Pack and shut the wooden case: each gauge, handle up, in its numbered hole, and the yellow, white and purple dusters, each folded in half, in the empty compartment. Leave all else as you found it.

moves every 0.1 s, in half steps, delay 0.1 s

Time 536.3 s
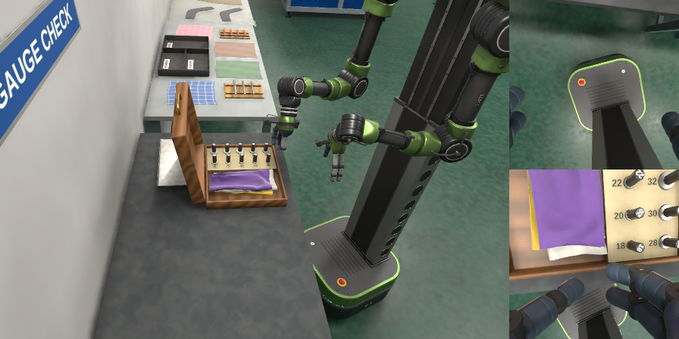C541 R535704522483597514482483597014t500485644i512517646m488516646e610666581 L587712503500600501488499599126t500572646i512428647m488428647e675666488

R480468499516468518500 L525500438498500504500
R480468499517470517500 L524500439498500504500
R482470500517470517500t500499500 L525500438498500504500
R480470502517470517500 L524500439
R480470502516468518500 L525498438498500504500
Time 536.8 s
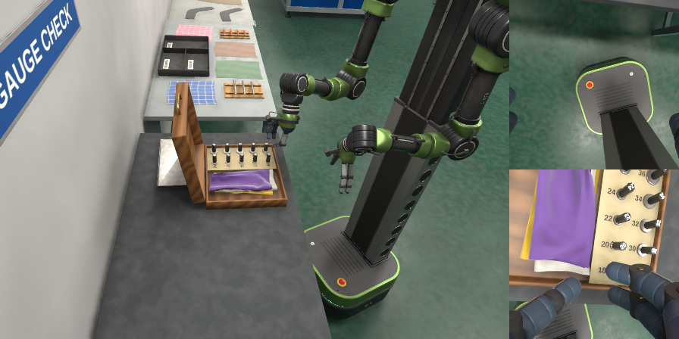C541 R530698522466592520464468588022t500480646i512519646m488519647e607665578 L592712489497600501488499599126t500575645i512426647m488426646e680665491

R480470502516468518500 L525500441498500504500
R481470503517468517500 L525500441498500504500
R480470502517468517500 L525500441498500504500
R480470502517470517500 L524498439
R480470502516470518500 L522498443497498503500
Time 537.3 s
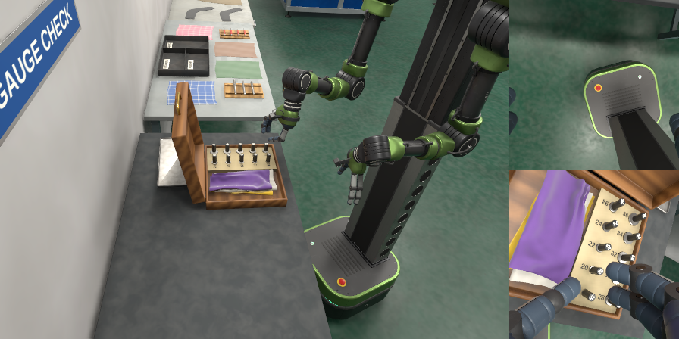C541 R525691522450584520450452572022t500480646i512519646m488519647e605665576 L597712476493600501488499599126t500575645i512426647m488426646e681665494

R480470502516470518500 L520498450497500503500
R480470502516468518500 L517500461497500503500
R480470502517468517500 L513500473
R481470503517468517500 L508500485
R481470503517470517500 L505498493
